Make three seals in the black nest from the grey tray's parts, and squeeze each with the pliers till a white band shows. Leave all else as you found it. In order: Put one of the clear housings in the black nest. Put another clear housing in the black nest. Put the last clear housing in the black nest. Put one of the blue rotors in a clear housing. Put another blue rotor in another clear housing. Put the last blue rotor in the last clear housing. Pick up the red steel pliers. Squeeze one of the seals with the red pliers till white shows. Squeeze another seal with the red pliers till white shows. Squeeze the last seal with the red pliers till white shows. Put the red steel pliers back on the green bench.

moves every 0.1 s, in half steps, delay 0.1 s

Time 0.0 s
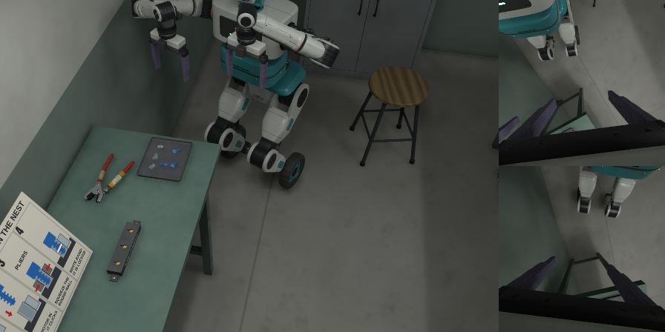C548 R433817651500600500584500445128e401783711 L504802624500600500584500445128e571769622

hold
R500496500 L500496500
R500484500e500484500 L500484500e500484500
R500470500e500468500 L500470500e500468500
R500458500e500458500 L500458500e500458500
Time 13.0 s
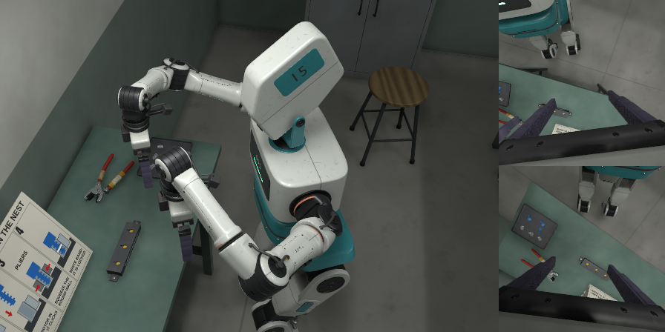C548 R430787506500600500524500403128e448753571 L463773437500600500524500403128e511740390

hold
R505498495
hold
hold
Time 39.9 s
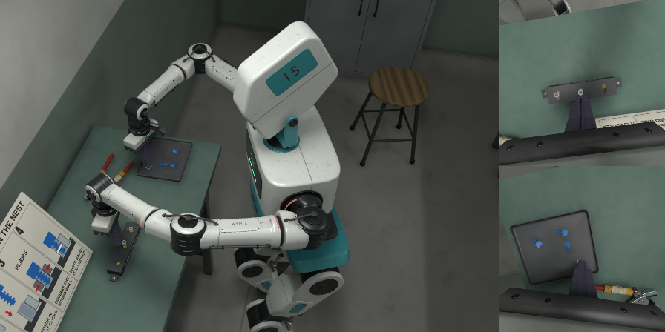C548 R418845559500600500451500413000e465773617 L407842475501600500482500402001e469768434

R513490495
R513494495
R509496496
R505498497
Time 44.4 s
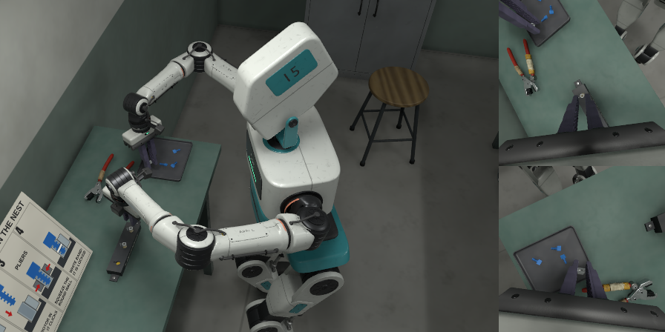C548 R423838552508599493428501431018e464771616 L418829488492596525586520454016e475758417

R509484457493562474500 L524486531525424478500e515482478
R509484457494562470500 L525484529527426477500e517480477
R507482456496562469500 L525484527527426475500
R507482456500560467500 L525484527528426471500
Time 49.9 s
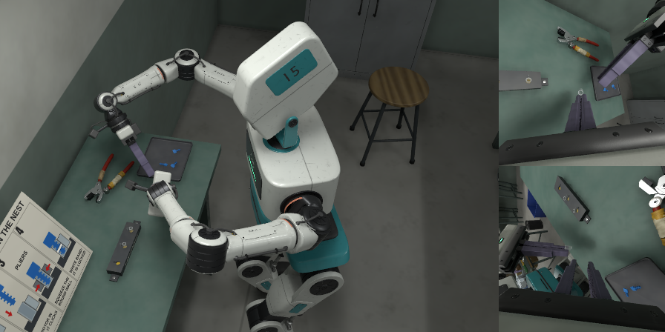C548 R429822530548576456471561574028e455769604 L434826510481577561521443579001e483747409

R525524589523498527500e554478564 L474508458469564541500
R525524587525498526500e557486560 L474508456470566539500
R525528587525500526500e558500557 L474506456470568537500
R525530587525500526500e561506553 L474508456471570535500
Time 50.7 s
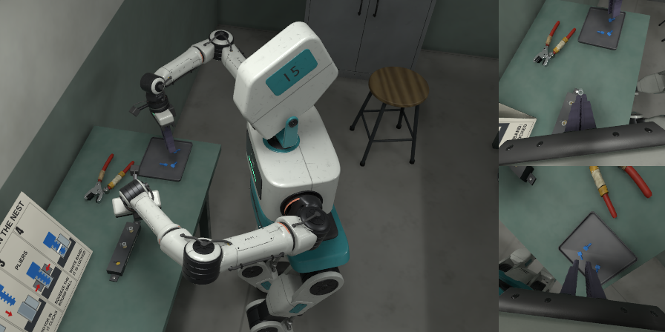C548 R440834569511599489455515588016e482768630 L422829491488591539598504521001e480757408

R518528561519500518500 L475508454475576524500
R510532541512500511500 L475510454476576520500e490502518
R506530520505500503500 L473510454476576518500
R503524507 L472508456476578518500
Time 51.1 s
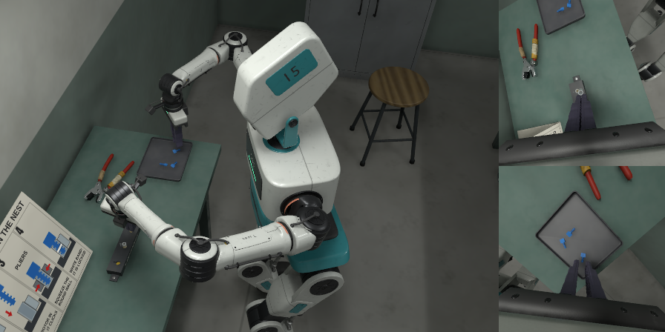C548 R444840581500600500454500589016e494773636 L417831481492596528591518463001e478760411

R502518500 L474510458477580514500
R500510498500500500500 L476510456478580510500
L474510456480580508500
R500500500 L474508458480580506500
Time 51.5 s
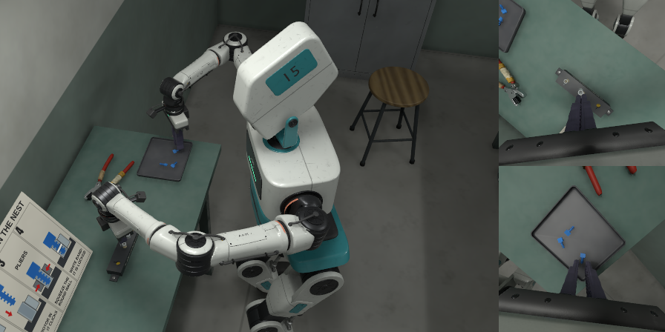C548 R444843581500600500454500589016e494774636 L411833471496599515551515415001e475762416

L472508456481580504500
L475510460483574503500
L478516467486562499500
L484522476490544498500
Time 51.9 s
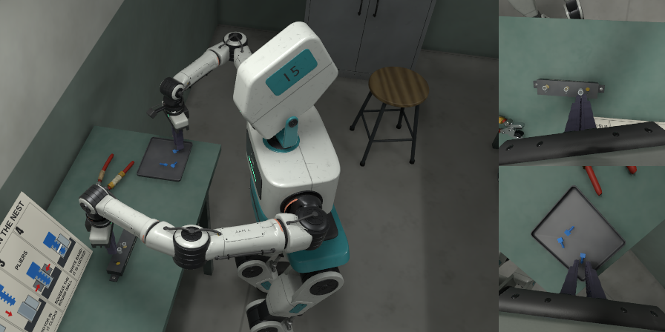C548 R444843581500600500454500589016e494774636 L406835462499600504496504400001e472765423

L492528490494522501500
L498526498498506502500
L500518498
L500510498
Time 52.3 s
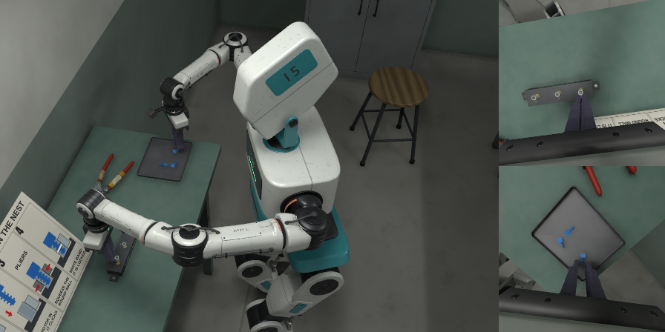C548 R444843581500600500454500589016e494774636 L404841460500600500482500402001e471768426

L500504500
hold
hold
R498512500 L500502502
R498522502 L500504500
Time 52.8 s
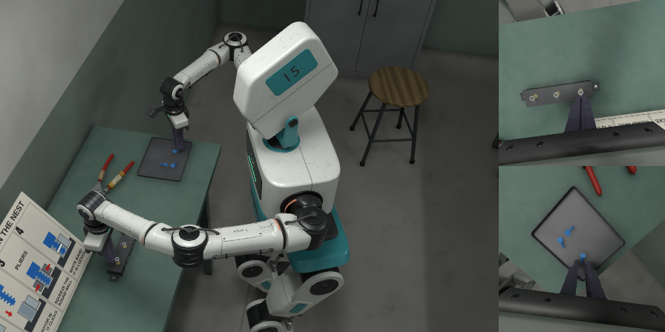C548 R444843581500600500454500589016e494774636 L404842460500600500482500402001e471769426

R500522502 L500506500
R502518500 L500506500
R502514500 L500508500
R500508500 L500508500
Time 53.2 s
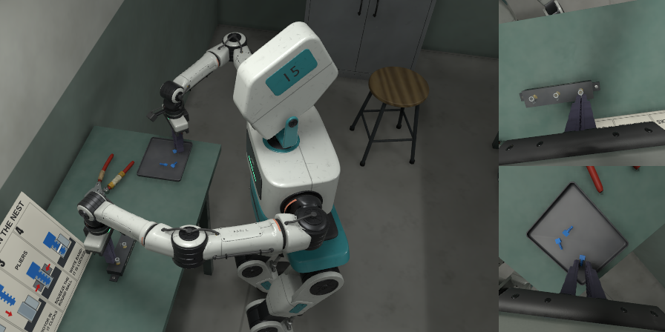C548 R444848581500600500454500589016e494775636 L404843460500600500482500402001e471769426

R500504498 L500508500
L500508500
hold
hold
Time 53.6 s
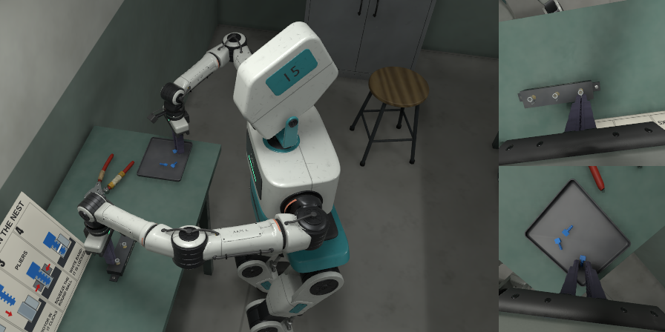C548 R444849581500600500454500589016e494775636 L404844460500600500482500402001e470770426

R500498500500500500484
hold
hold
hold
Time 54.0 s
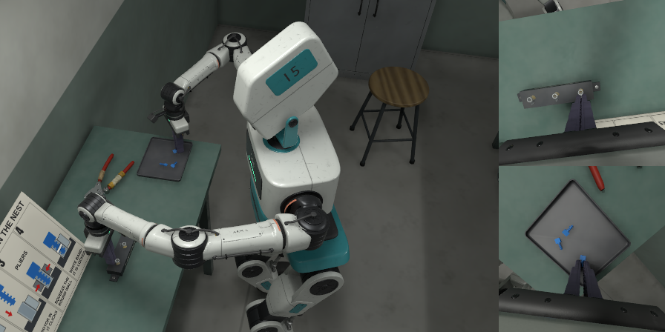C548 R444849581500600500454500589007e494775636 L404844460500600500482500402001e470770426

hold
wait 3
R500482500 L502502500500500500515
R499462496498496500500
R496454477493484495500
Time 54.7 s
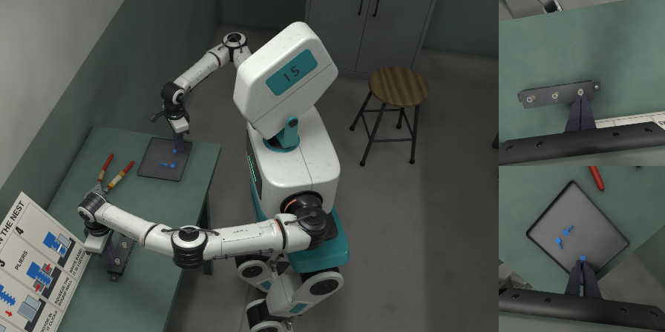C548 R444847581500600500454500589007e494775636 L404844460500600500482500402001e470770426

R491458455486470489500
R486468438480456486500
R484478429476450487500e445476471
R484480427474450489500
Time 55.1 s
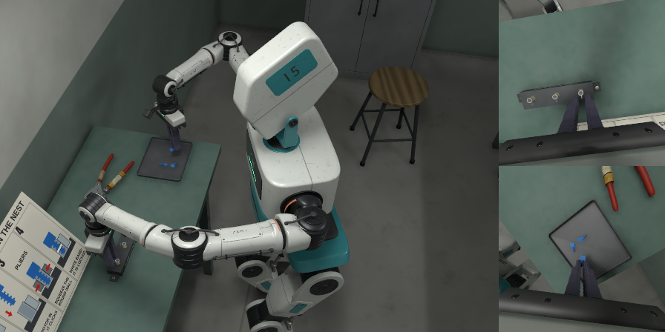C548 R442838572508599491437512577007e488772634 L404844460500600500482500402016e471770426

R486478428471450490500 L500496500
R486478426469450494500 L500480500
R484478425466452495500 L501460504502498500500
R484478425464452497500 L512446523510494502500
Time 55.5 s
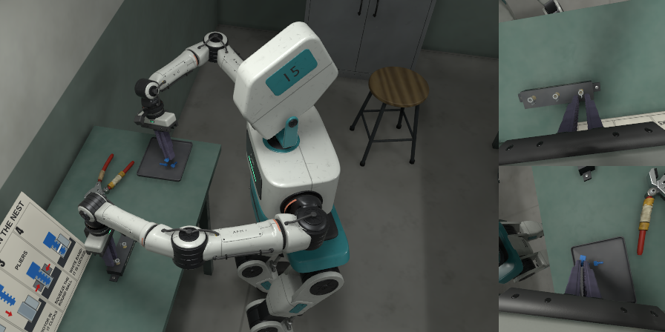C548 R439834556522595476415530543007e476768626 L404843460500600500482500402016e471769425

R487480424464452497500 L524444544518488504500e517466465
R487480424461454500500 L534454564527482506500e522472451
R485480424459458502500 L540466577533478507500
R486482426458460504500 L543468582536478505500
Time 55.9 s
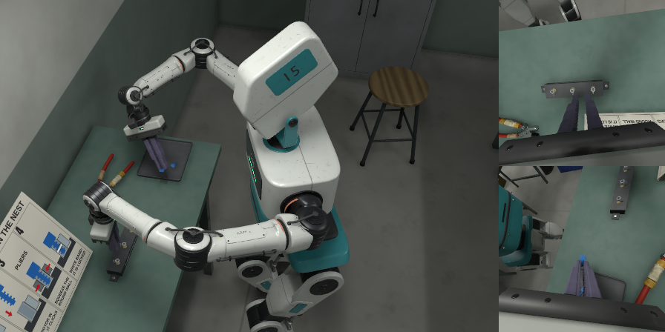C548 R435829540535585462408538500007e466769618 L409832469496599513490512401016e474763419

R488482430460462506500e464516458 L545466580538480504500
R487484440464468505500e467512459 L545470578538480504500
R490488449471474504500 L545472580538480502500
R493492464478482506500 L545472582539480500500
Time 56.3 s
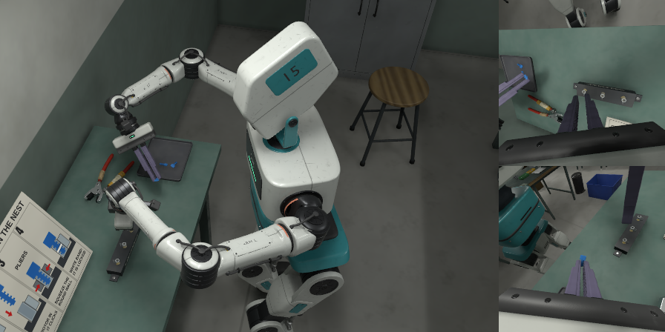C548 R432825524546573450412530464007e458773608 L418825487488592537505538408016e479763408

R496494477485490503500 L543472578539482498500
R496494487489494502500 L539474569535484499500
R497498493494496501500 L533480558529488498500
L524484542521492498500
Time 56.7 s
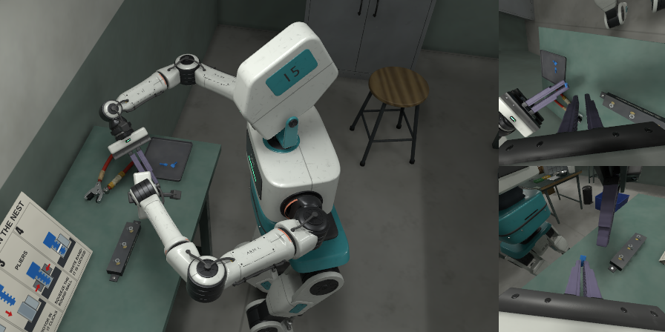C548 R431823519549568445416523451007e455775604 L428819503481579559517561423016e482766401

L517488528515496499500
L509494516511498498500
L504498509506498499500
L501500504
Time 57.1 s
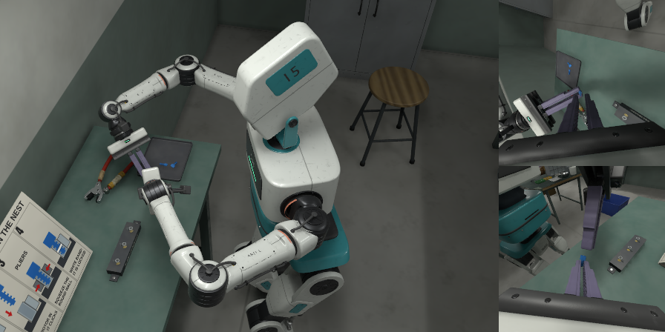C548 R431823518550567445416522451007e455775604 L432816510479571567521570432016e483768400

L502500502500500500500
L500500500
hold
L500502500
L495510507
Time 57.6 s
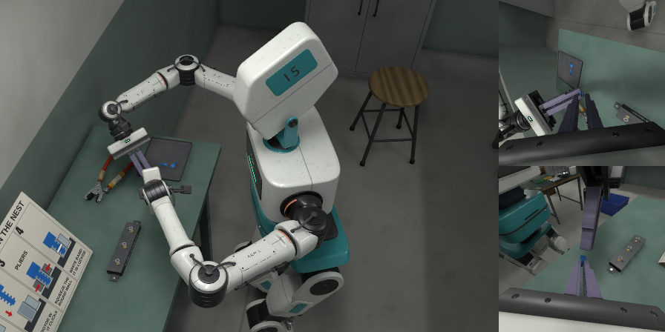C548 R431823518550567445416522451007e455775604 L432816511479571568521571433016e483768400

L491518515
L491518516
L493512513
L496508507
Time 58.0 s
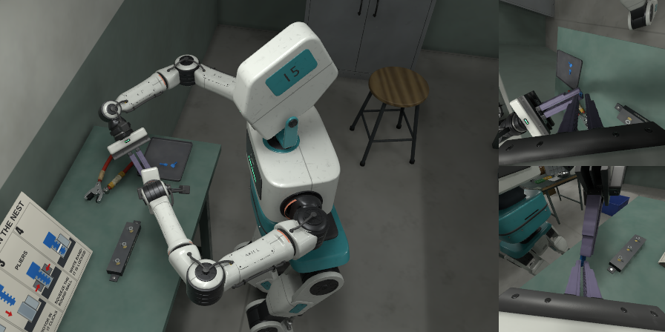C548 R431823518550567445416522451007e455775604 L430819513479571567521571433016e481769402

L499506506e497496505
L499504504e497496505
Le500498500
hold
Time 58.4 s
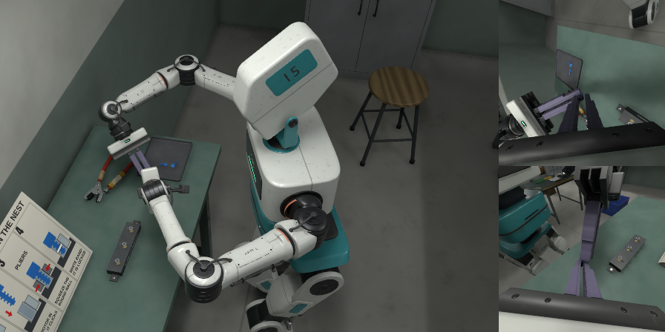C548 R431823518550567445416522451007e455775604 L430820515479571567521571433016e480769403

L500500500500500500484
L500500500
hold
hold
hold
